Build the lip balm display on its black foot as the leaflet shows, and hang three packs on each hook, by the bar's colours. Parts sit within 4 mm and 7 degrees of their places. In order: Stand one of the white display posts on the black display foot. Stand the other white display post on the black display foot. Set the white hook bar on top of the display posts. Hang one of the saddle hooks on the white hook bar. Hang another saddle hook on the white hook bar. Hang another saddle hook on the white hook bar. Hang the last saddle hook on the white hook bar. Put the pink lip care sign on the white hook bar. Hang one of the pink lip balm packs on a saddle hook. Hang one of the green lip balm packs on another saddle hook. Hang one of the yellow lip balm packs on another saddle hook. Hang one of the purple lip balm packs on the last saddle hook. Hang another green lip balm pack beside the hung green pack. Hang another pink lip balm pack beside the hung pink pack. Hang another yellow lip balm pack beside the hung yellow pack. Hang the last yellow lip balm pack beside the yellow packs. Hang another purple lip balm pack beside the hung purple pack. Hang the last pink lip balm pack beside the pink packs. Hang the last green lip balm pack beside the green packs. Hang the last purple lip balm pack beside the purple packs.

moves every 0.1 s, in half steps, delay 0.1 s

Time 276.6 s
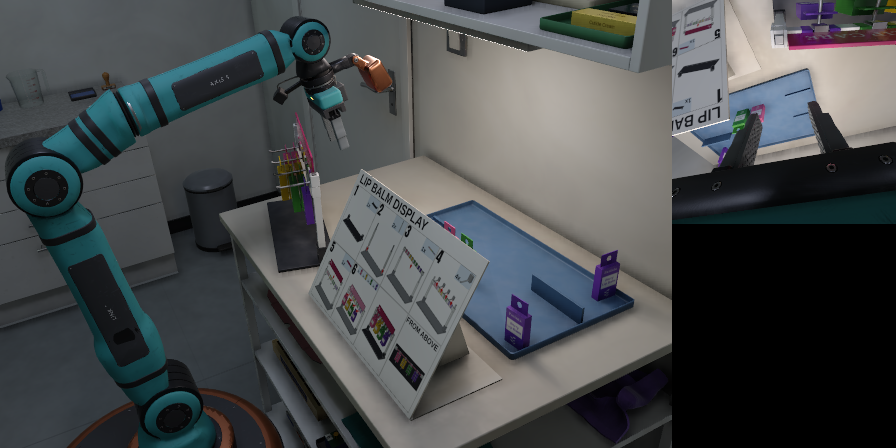C529 R488628565522598505466503594053

R595500390496496505500
R595500391497494503500
R594500391496494505500
R594500394496494505500
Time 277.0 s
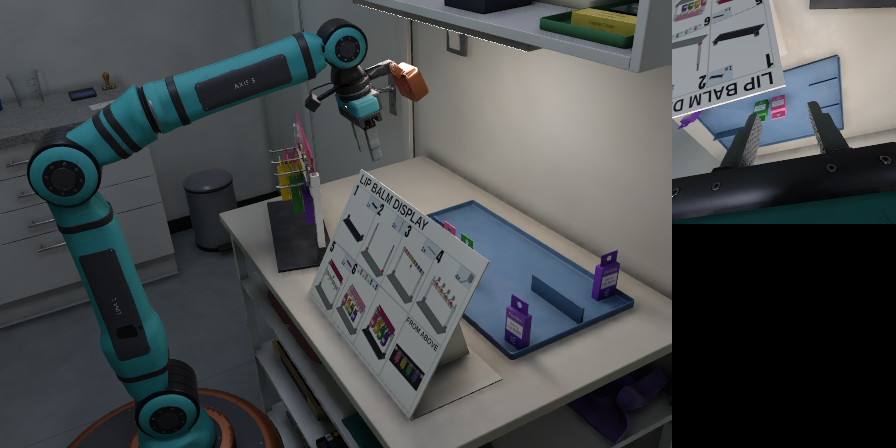C529 R504628547518598504463503593053

R594502394498496506500
R594506392498496506500
R593512392496494505500
R591518393495494507500
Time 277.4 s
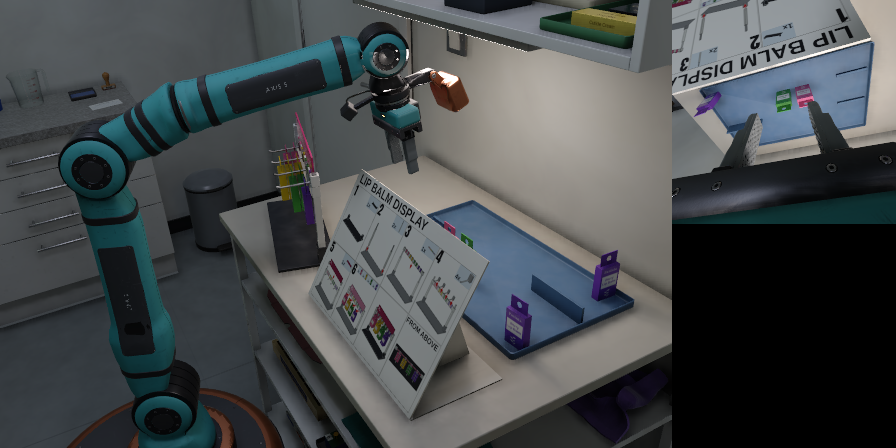C529 R520628530515599504460503591053

R590528398495494506500
R588538400497494507500
R584552403497494507500
R581562406496494507500
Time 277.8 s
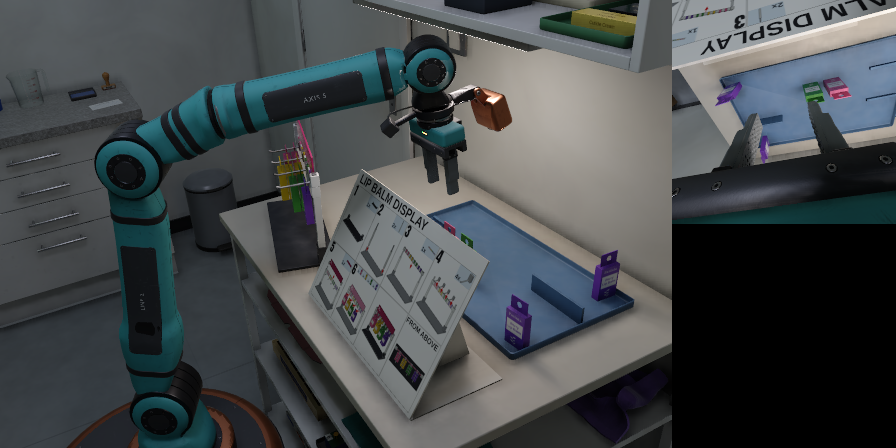C529 R535633512511599502456503590053

R575574412496492507500
R570582419497492505500
R564592425497492505500
R560594428498494508500
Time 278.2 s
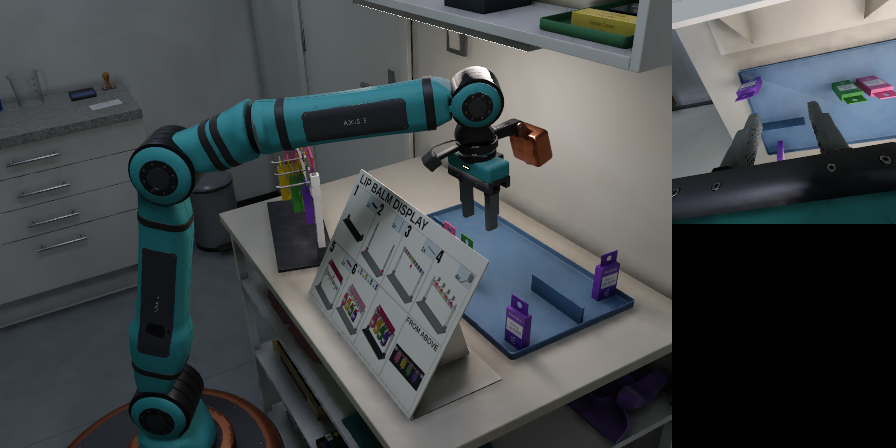C529 R549645497506600501452502588053

R555594434498494508500
R551590439499494506500
R539580453498496503500
R526564469499496502500
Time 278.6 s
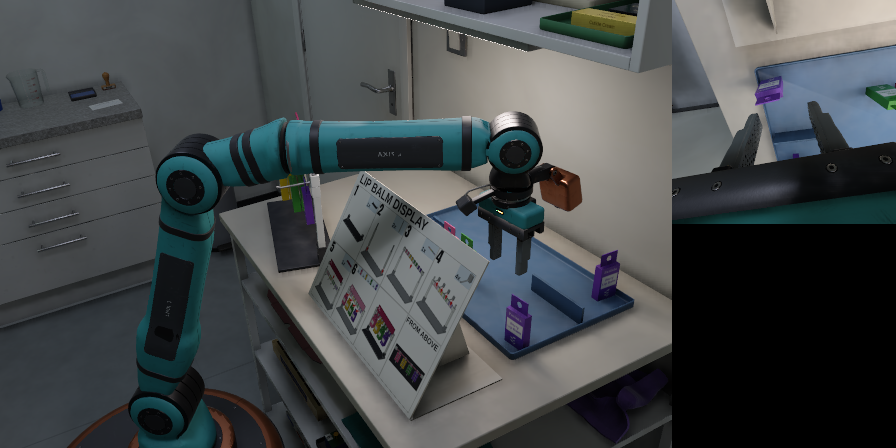C529 R559661485501600501449500586053

R512540484
R504518493
hold
hold
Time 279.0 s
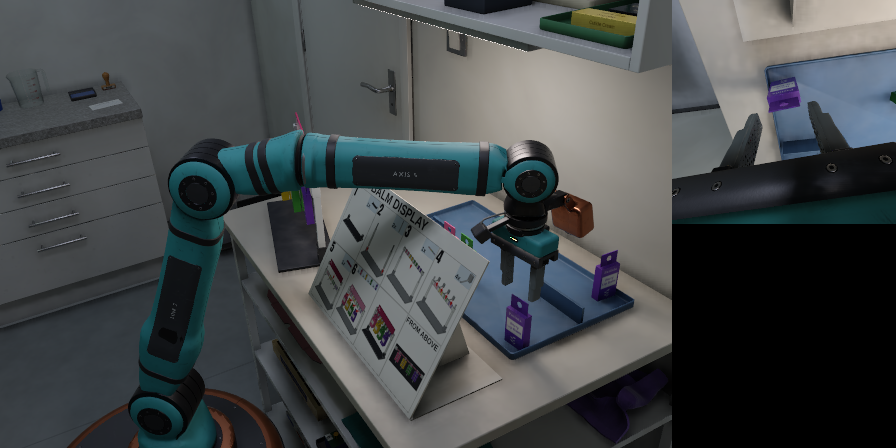C529 R563670481500600500447500585053

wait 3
R496496502
R495496504
hold
hold
R497496501
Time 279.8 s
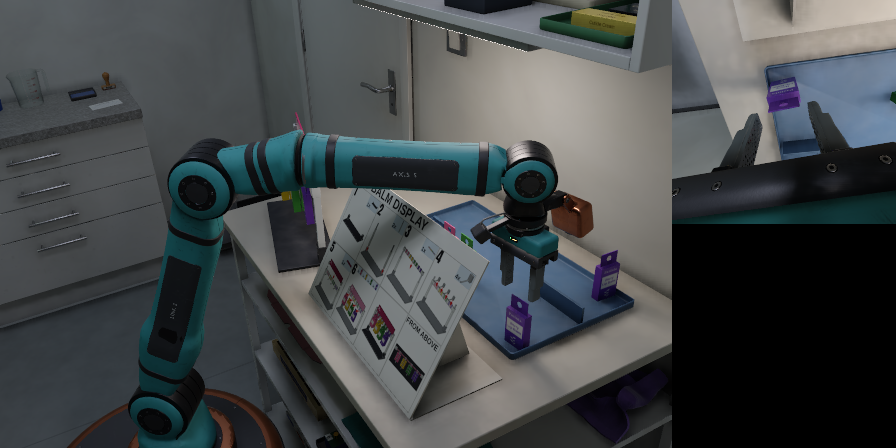C529 R563670481501600500447500585053

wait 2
R498514499
R498530499
R498550499499502502500
R497558501
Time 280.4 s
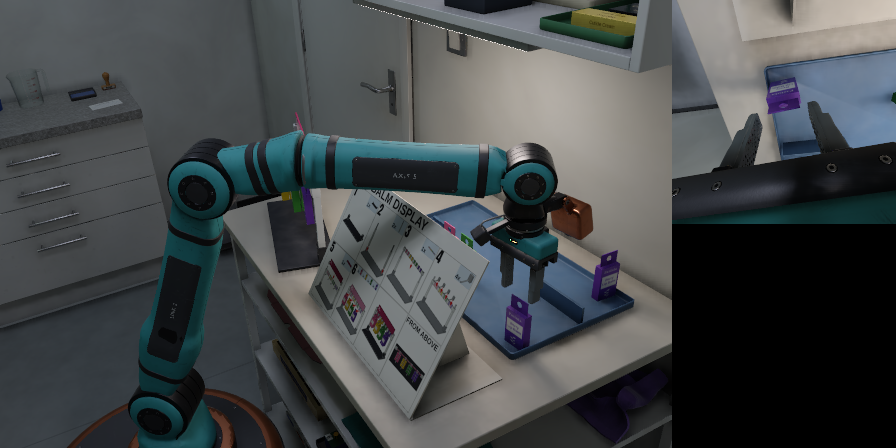C529 R563672481501600500447500585053

R497556501
R497548501
R497528501
hold
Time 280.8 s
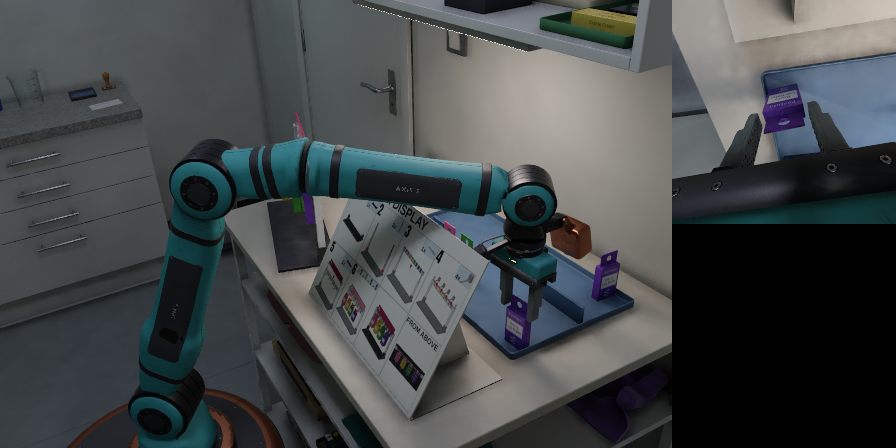C529 R563682481500600500448500586053

hold
hold
R497496501501500498491
hold
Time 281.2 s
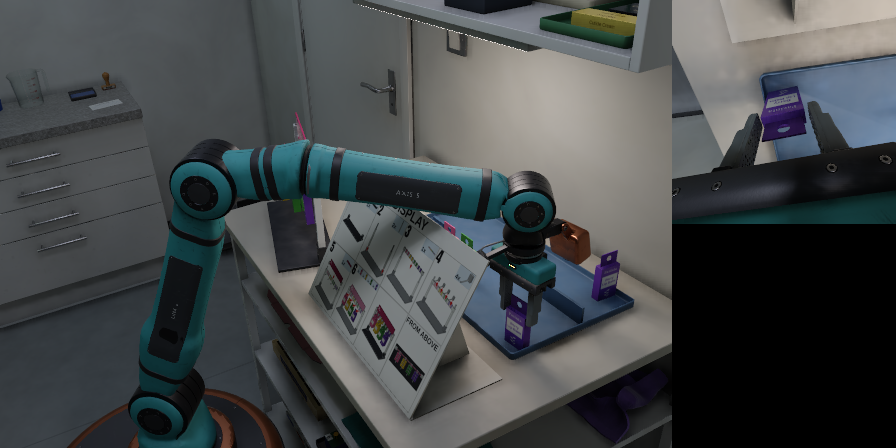C529 R563684481500600500448500585053

hold
hold
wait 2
R505482508498502499500
R513464517498504499500
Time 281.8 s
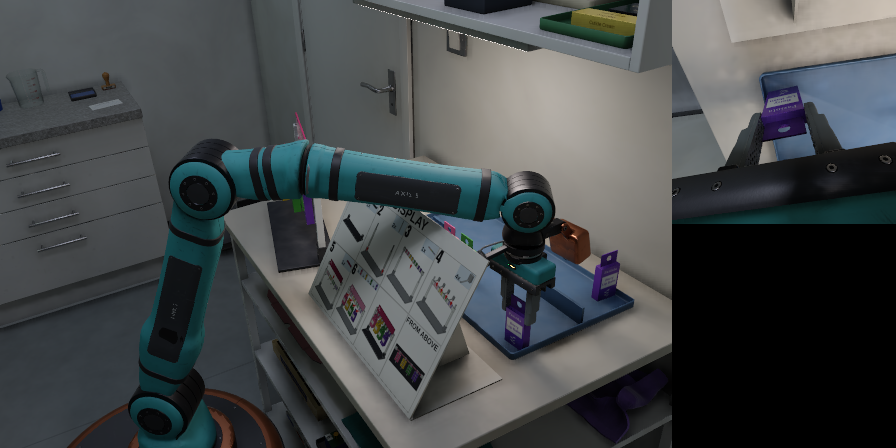C529 R563684481500600500448500586045

R530444539500512500500
R545432557500518500500
R558428575500524500500
R566428585500524500500
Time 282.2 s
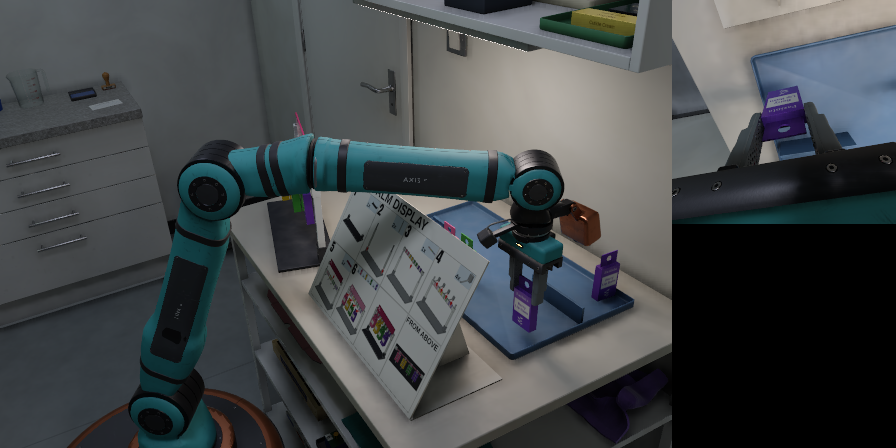C529 R569675488500600500454500589045

R570432590500526500500
R573438592500528500500
R573454592500528500500
R571474587500526500500
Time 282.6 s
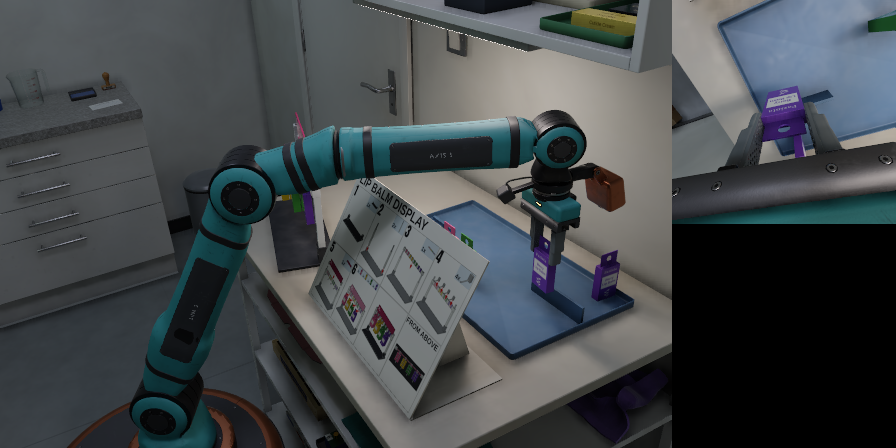C529 R581664503500600499469501595045

R559510574500522500500
R543540555500518500500
R526564537
R514572521500506498500
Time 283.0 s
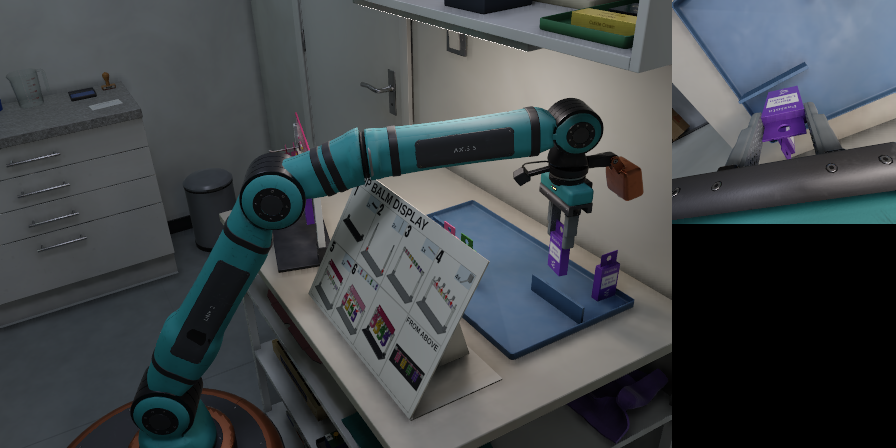C529 R591667514499600499481501598045

R506570511
R503564507500502498500
R499554504
R498544502
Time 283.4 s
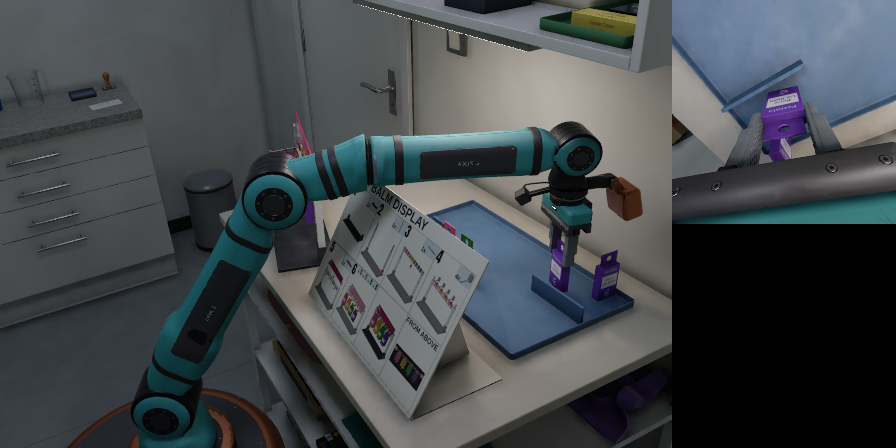C529 R593679516500600499483501599045

R498526502
R498512500
hold
hold
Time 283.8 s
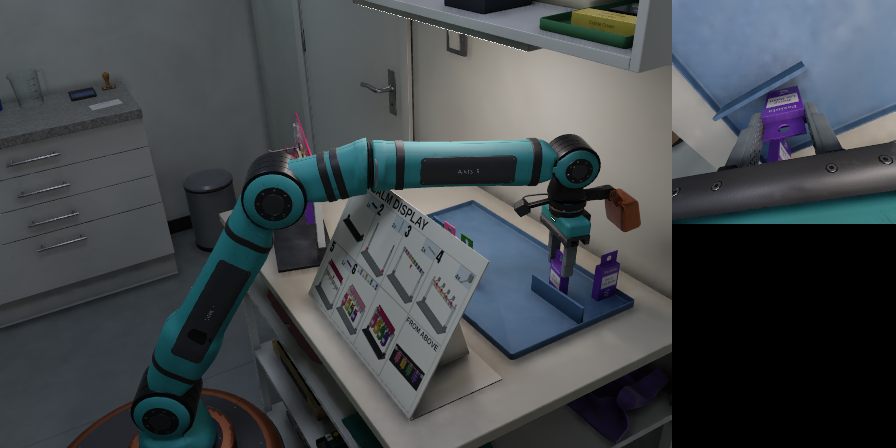C529 R593684517500600499483501599045

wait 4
R496498499
hold
hold
hold
R498498500500500500508
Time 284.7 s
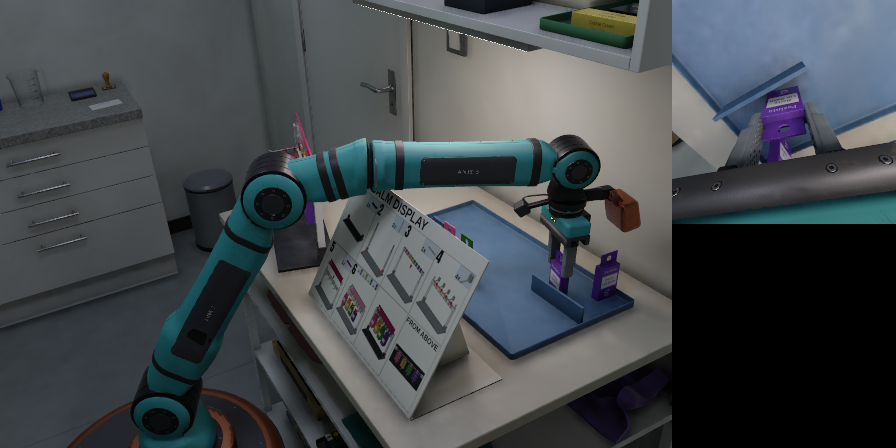C529 R593684516500600500483501599045

hold
hold
hold
hold
hold
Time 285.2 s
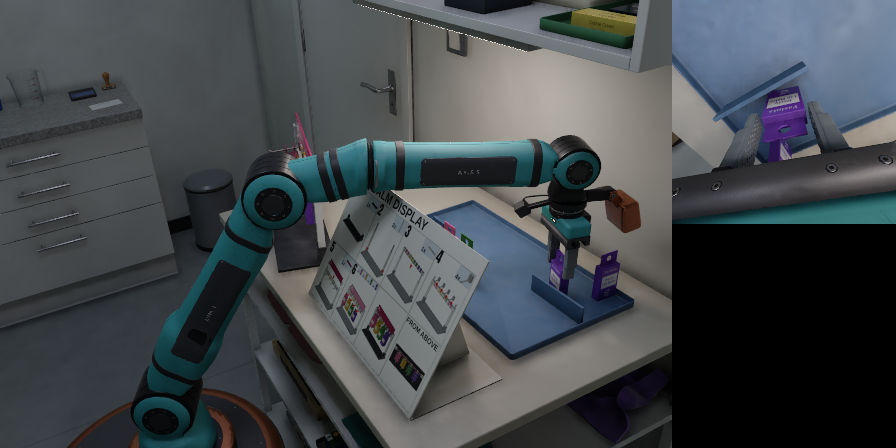C529 R593684516500600500483500599053

R498496502501500492500
R498496502503500482500
R498496502505500470500
R498496500507500461500
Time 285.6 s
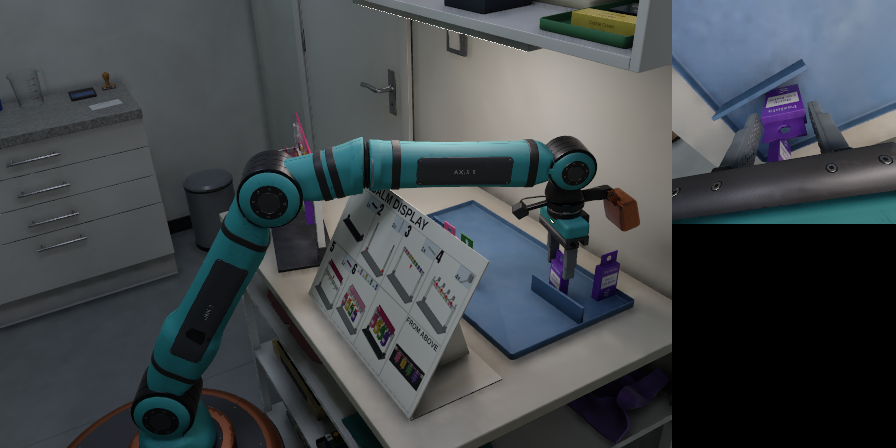C529 R593684517506600501483500599053

R498498500508500453500
R498498500508500451500
R498496502507500457500
R498496500506500466500
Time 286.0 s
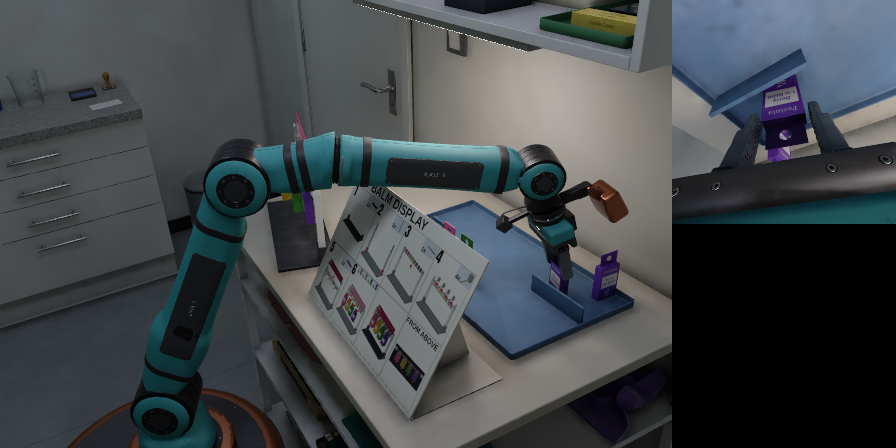C529 R593684517531595505483500599053

R498496500503500480500
R498498500502500490500
R498496500
hold
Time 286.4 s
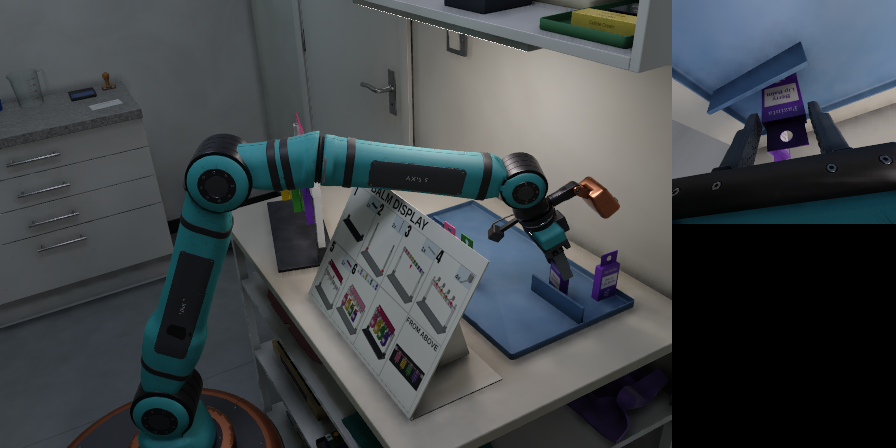C529 R593684517542591507483500599053

hold
hold
R498496502500500500490
hold
hold
